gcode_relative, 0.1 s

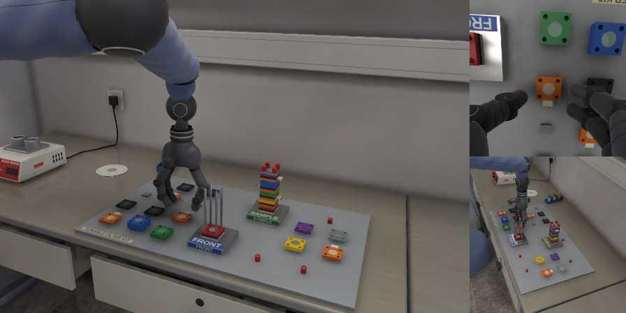R 632 -445 71, -1 1 -100, -40 92 1, 55, tips 0 -39 177, 15 38 178, -15 38 178. Base. Camera 77 -1228 552, 65 68 -34, 73 -68 2

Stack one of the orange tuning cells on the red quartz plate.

G91 G1 X0.0 Y-0.1 Z-9.0 A0.0 B0.0 C0.0 S48.4
M100 (thumb) 0.0 -2.8 1.0
M100 (index) 0.0 1.9 1.0
M100 (middle) 0.0 1.9 1.0
